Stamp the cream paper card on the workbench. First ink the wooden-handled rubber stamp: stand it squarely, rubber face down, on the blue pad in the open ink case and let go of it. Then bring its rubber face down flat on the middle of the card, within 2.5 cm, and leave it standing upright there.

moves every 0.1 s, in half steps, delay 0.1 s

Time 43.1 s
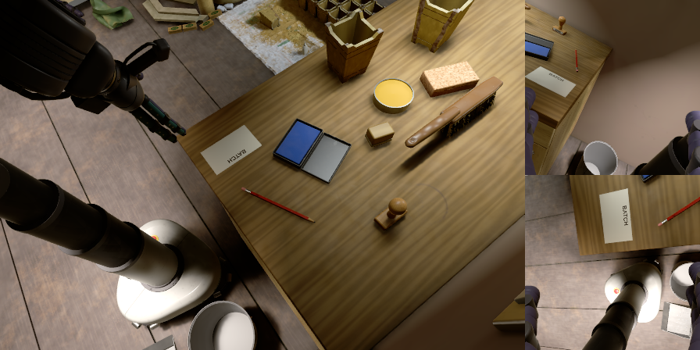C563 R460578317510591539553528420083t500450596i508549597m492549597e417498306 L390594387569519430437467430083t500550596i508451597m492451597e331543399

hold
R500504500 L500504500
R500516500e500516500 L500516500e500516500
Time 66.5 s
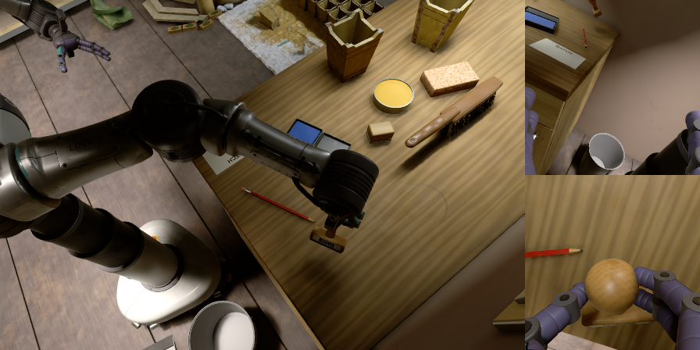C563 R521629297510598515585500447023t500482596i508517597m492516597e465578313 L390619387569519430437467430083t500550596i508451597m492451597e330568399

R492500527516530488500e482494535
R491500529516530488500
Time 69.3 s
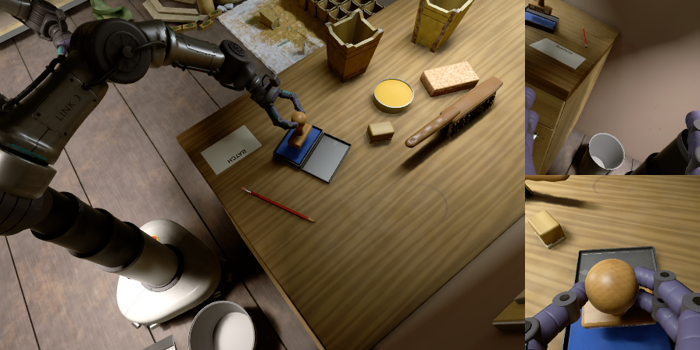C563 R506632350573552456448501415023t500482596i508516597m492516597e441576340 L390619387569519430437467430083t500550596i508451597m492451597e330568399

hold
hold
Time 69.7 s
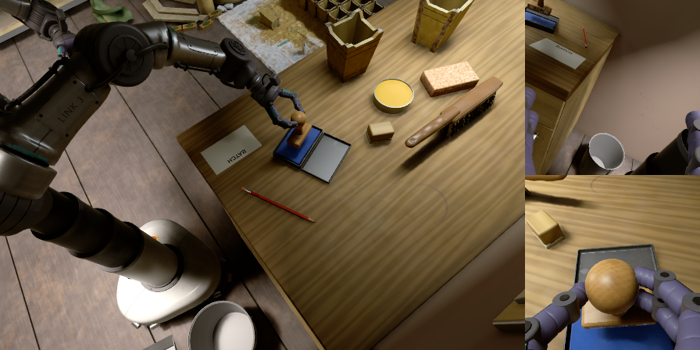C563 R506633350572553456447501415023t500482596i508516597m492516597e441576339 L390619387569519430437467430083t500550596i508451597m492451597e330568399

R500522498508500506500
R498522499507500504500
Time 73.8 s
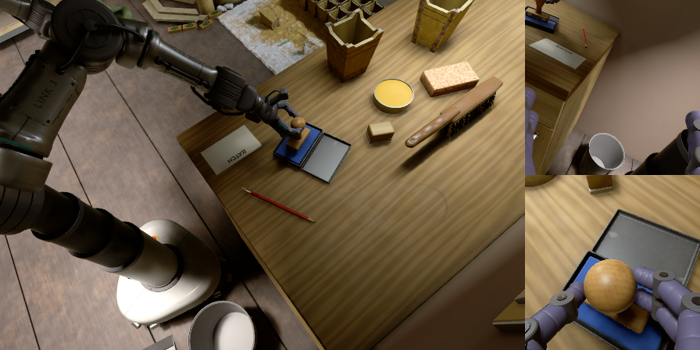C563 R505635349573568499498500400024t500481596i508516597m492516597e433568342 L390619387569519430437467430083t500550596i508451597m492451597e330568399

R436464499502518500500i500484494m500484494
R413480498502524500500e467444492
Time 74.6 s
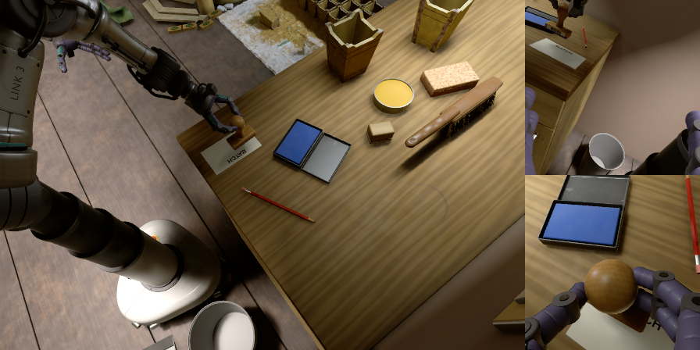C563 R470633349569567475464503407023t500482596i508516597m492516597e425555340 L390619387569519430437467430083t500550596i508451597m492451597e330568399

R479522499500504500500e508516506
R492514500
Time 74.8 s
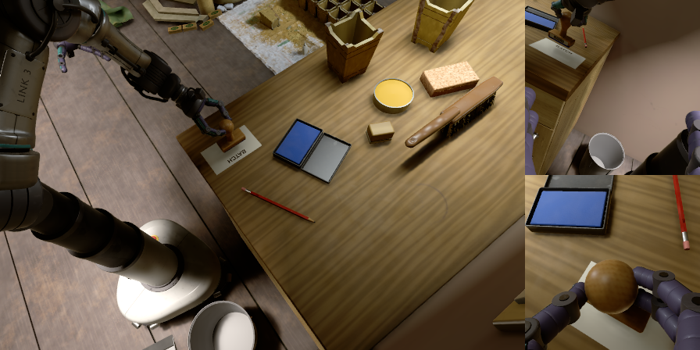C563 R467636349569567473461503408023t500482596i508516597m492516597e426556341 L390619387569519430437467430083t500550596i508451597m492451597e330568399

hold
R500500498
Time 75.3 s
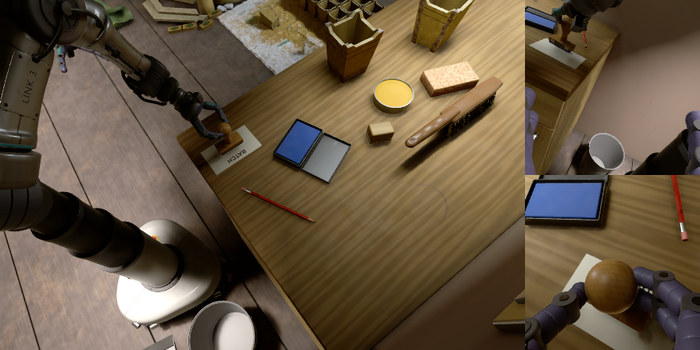C563 R466637349569567473461503408023t500482596i508516597m492516597e426557341 L390619387569519430437467430083t500550596i508451597m492451597e330568399

R500514500e511512502
R500516500e516514500
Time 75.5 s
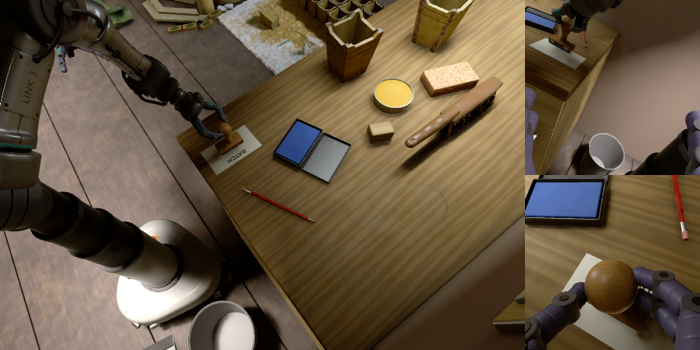C563 R466638349569567472461503408023t500482596i508516597m492516597e427558341 L390619387569519430437467430083t500550596i508451597m492451597e330568399

R500516500e515514501
R498512500e513512501
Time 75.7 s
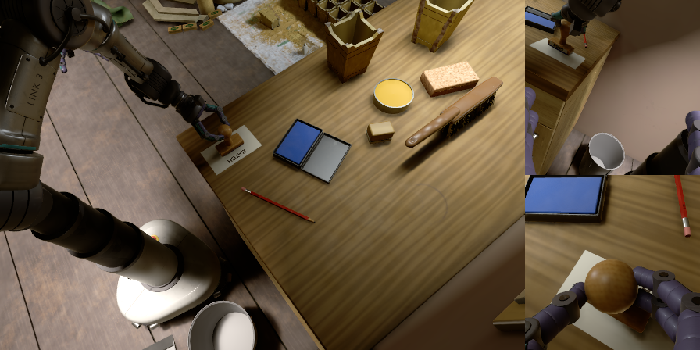C563 R466640349569567472460503408023t500482596i508516597m492516597e429560341 L390619387569519430437467430083t500550596i508451597m492451597e330568399

R498508500e510508500
hold
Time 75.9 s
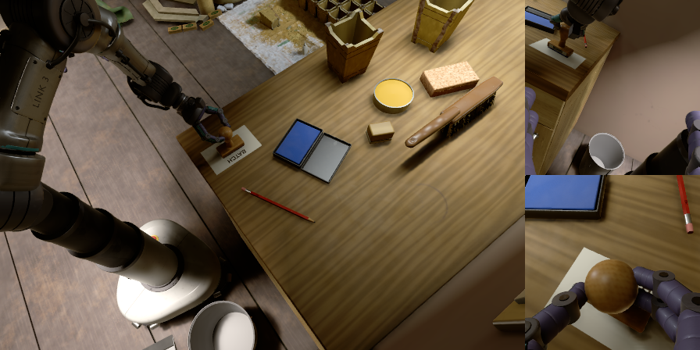C563 R466641349569567472461503408023t500482596i508516597m492516597e430561341 L390619387569519430437467430083t500550596i508451597m492451597e330568399

hold
R500500498
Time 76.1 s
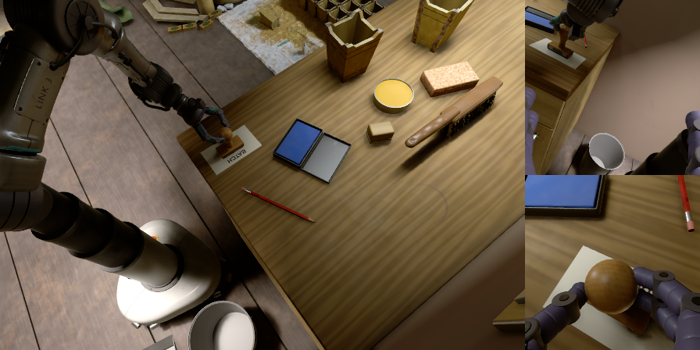C563 R466641349569567472461503408023t500482596i508516597m492516597e430561341 L390619387569519430437467430083t500550596i508451597m492451597e330568399

hold
Rt500515495i500488496m500487496
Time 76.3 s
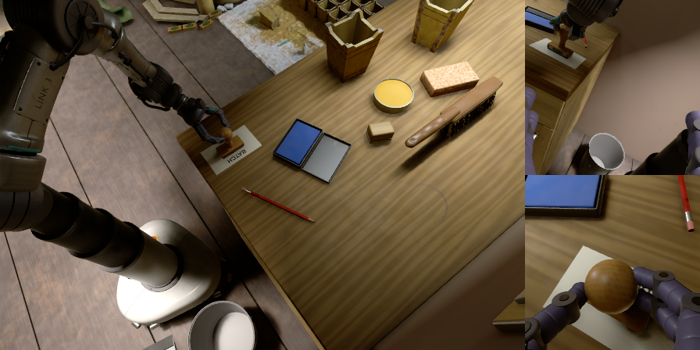C563 R466642349569567473461503408023t500482596i508516597m492516597e430561341 L390619387569519430437467430083t500550596i508451597m492451597e330568399

R500500500t500505499i500496499m500496499
Rt500499500i500501500m500501500
hold
Ri500501500m500501500
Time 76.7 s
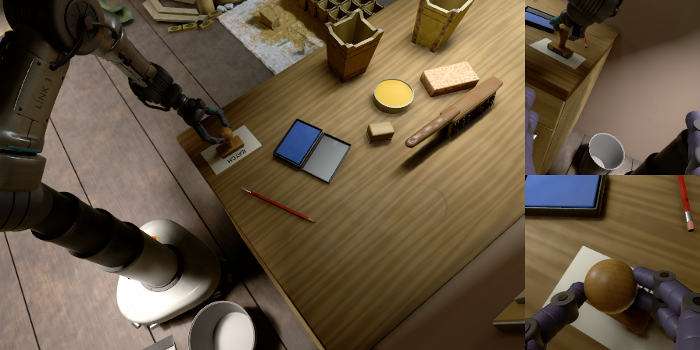C563 R466642349569567472461503408027t500479596i508518597m492517597e430561341 L390619387569519430437467430083t500550596i508451597m492451597e330568399

Rt500500499i500501500m500501500
Rt500498500i500503500m500503500
Rt500493500i500508500m500508500
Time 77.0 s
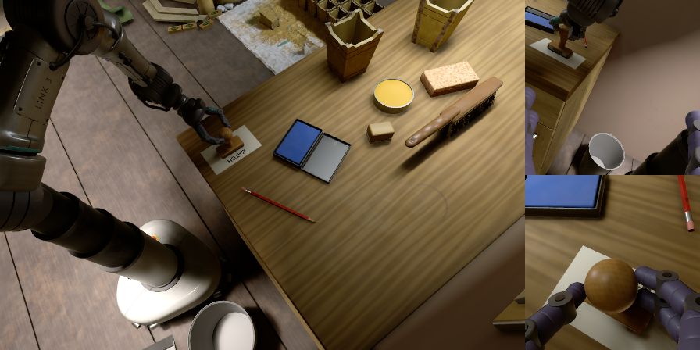C563 R466642349569567472461503408028t500479596i508519597m492518597e430561341 L390619387569519430437467430083t500550596i508451597m492451597e330568399

Rt500490501i500511500m500511500
Rt500488500i500512500m500512500
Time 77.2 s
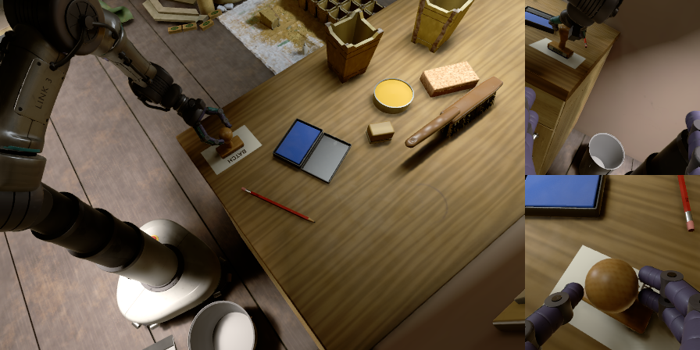C563 R466642349569567473461503408039t500474596i508524597m492524597e430561341 L390619387569519430437467430083t500550596i508451597m492451597e330568399

Ri500509500m500510500
Rt500496500
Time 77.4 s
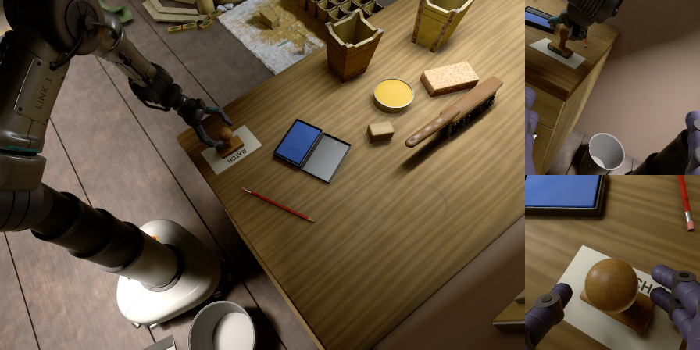C563 R466642349569567472461503408052t500467596i508531597m492530597e430561341 L390619387569519430437467430083t500550596i508451597m492451597e330568399

hold
hold
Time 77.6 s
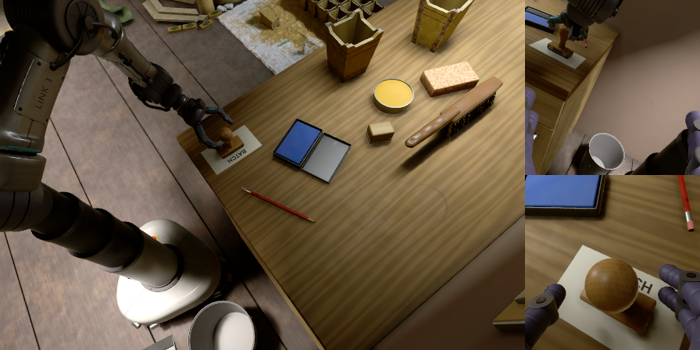C563 R466642349569567472461503408056t500466596i508533597m492533597e430561341 L390619387569519430437467430083t500550596i508451597m492451597e330568399

R498498500
R492488502e507490494
R483474506e509478487
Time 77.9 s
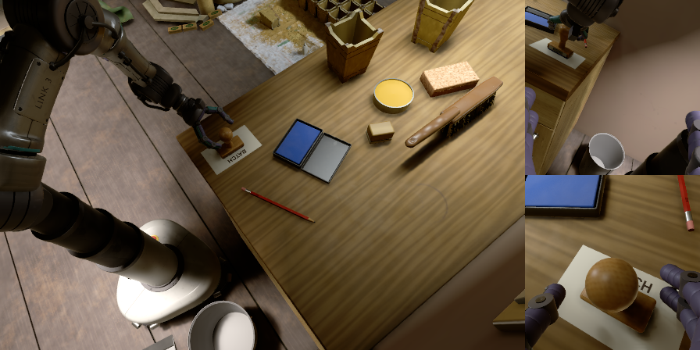C563 R465641349569567472461503408056t500466596i508533597m492533597e431560341 L390619387569519430437467430083t500550596i508451597m492451597e330568399

R474454510
R466438514
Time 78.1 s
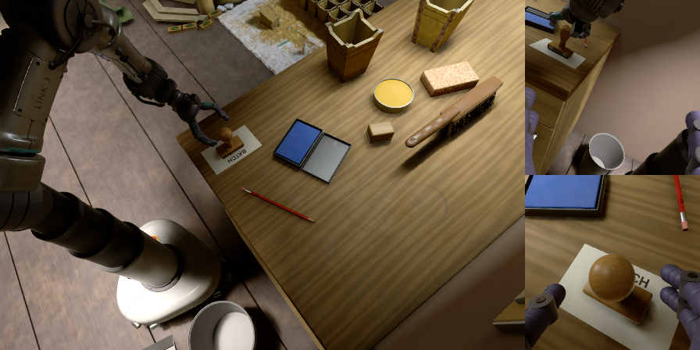C563 R462636350569567473461503408056t500466596i508533597m492533597e430556339 L391619387569519430437467430083t500550596i508451597m492451597e330568399

R462428513
R464424513
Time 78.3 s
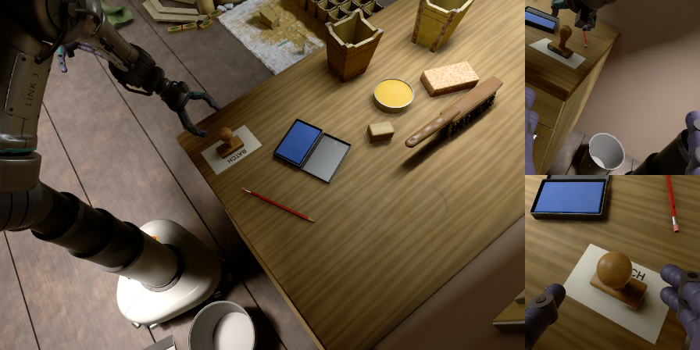C563 R458628352569567473461503408056t500466596i508533597m492533597e428550337 L390619387569519430437467430083t500550596i508451597m492451597e330568399

R470432511
R478446510
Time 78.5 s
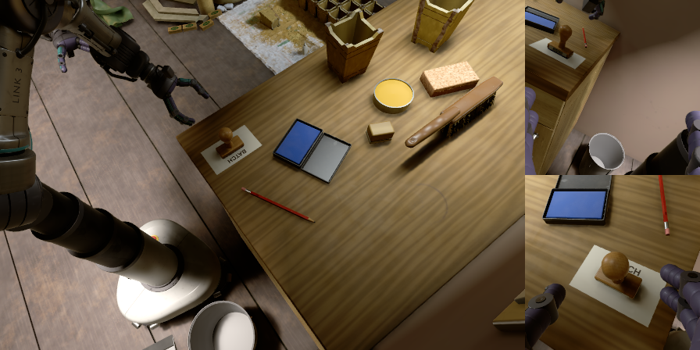C563 R455620353569567473461503408056t500466596i508533597m492533597e426545334 L390619387569519430437467430083t500550596i508451597m492451597e330568399

R485462506
R491474504
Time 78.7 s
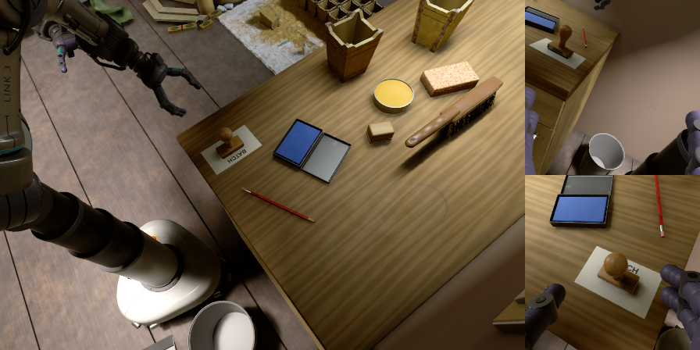C563 R453616354569567473461503408056t500466596i508533597m492533597e425543332 L390619387569519430437467430083t500550596i508451597m492451597e330568399

R494486501
hold
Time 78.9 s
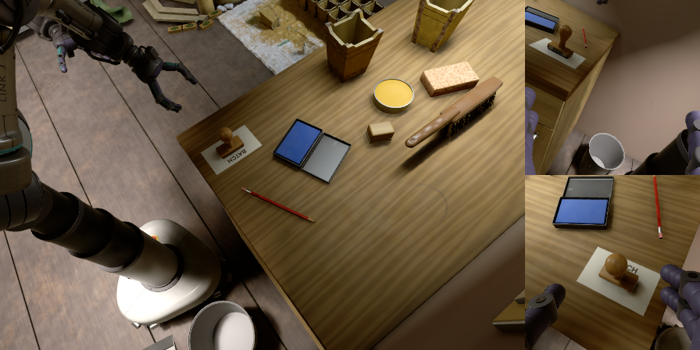C563 R452614354569567473461503408056t500466596i508533597m492533597e425542331 L390619387569519430437467430083t500550596i508451597m492451597e330568399

hold
hold
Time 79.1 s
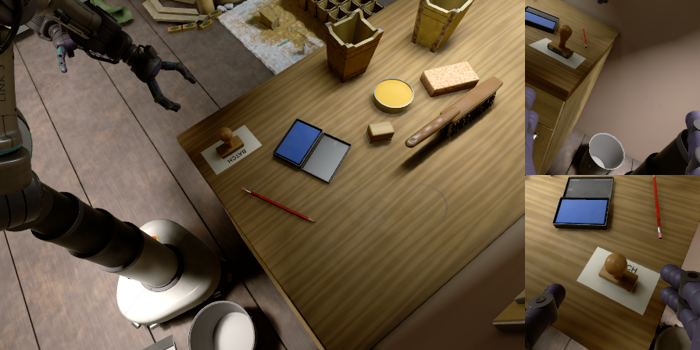C563 R452614354569567473461503408056t500466596i508533597m492533597e425542331 L390619387569519430437467430083t500550596i508451597m492451597e330568399

hold
hold
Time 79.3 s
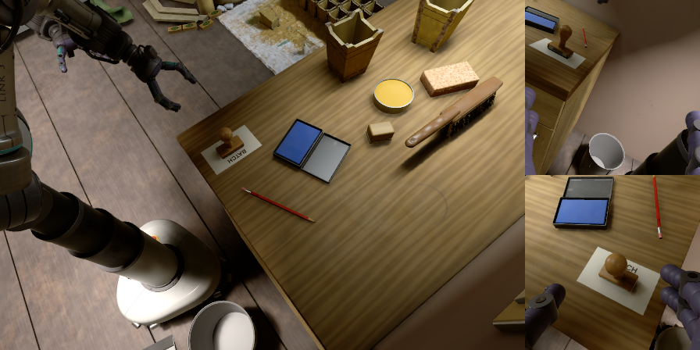C563 R452614354569567473461503408056t500466596i508533597m492533597e425542331 L390619387569519430437467430083t500550596i508451597m492451597e330568399

hold
hold
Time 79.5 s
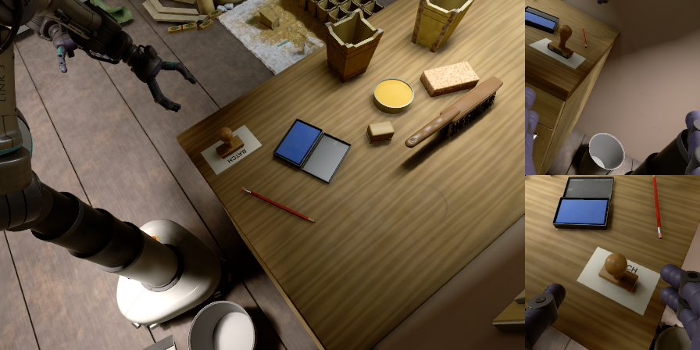C563 R452614354569567473461503408056t500466596i508533597m492533597e425542331 L390619387569519430437467430083t500550596i508451597m492451597e330568399

hold
hold
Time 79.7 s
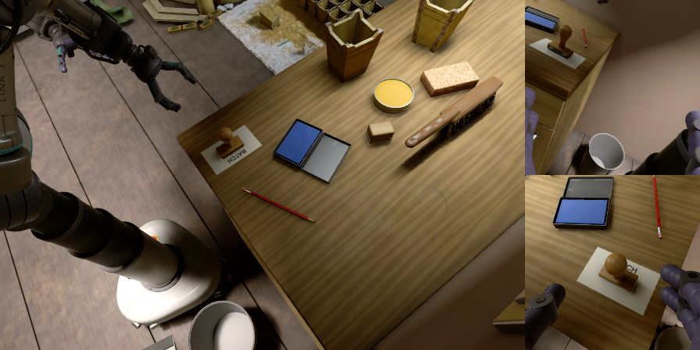C563 R452614354569567473461503408056t500466596i508533597m492533597e425542331 L390619387569519430437467430083t500550596i508451597m492451597e330568399

done
